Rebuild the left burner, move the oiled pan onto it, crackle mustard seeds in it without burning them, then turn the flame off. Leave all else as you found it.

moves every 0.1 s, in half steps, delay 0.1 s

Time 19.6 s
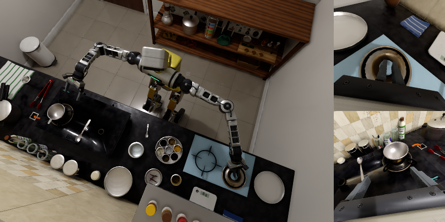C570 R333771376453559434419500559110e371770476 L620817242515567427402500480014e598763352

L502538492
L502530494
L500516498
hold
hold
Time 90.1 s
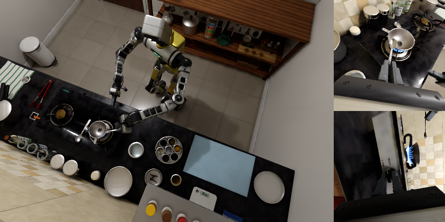C570 R393812373483523404496403477015e398814496 L418774317431571485479500598008e516754359

hold
hold
hold
hold
hold
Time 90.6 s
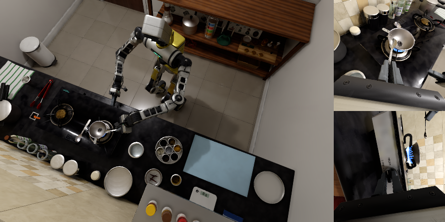C570 R393812373483523404496403477015e398814496 L418774317431571485479500598008e516754359

hold
hold
hold
hold
hold
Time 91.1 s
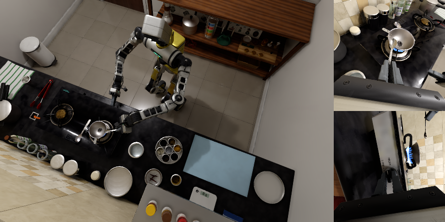C570 R393812373483523404496403477015e398814496 L418774317431571485479500598008e516754359

hold
hold
hold
hold
hold
